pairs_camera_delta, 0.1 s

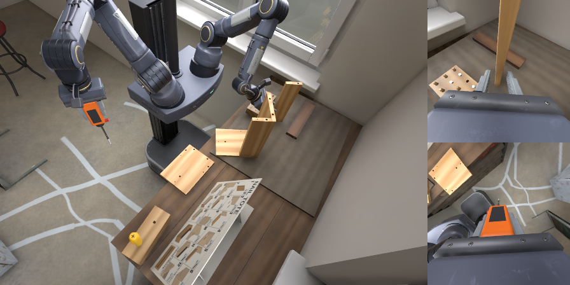R -383 -93 748, -9 53 84, -92 28 -28, 42. L 292 -177 1152, 76 34 55, 1 85 -53, 36. Base. Camera 970, 9 -53 -84

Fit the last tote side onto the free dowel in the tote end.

R: position x=+0 y=-1 z=-1 grip=-10 | L: position x=+21 y=+9 z=+14 rotation rx=+0.0 ry=+0.0 rz=+0.1 | base forward=+0 left=+0 turn_left=+0.0
